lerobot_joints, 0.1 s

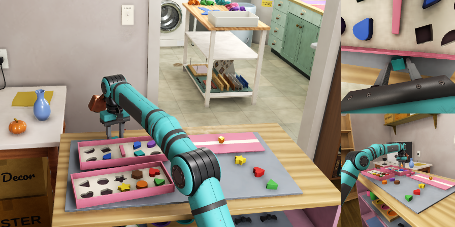R joints -29 38 51 0 91 -1, 891 467 31, 0 0 -100, -51 86 0, 42. Base. Camera -560 338 852, 90 -5 -44, -4 -100 4
{"j1.pos": -29.4, "j2.pos": 37.9, "j3.pos": 50.6, "j4.pos": -0.2, "j5.pos": 91.1, "j6.pos": -1.2, "grip.pos": 39, "forward.pos": 0.0, "left.pos": 0.0, "turn_left.pos": 0.0}

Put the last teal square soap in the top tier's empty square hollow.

{"j1.pos": -29.4, "j2.pos": 37.8, "j3.pos": 50.7, "j4.pos": -0.2, "j5.pos": 91.0, "j6.pos": -1.1, "grip.pos": 23, "forward.pos": -0.2, "left.pos": -0.1, "turn_left.pos": 0.0}
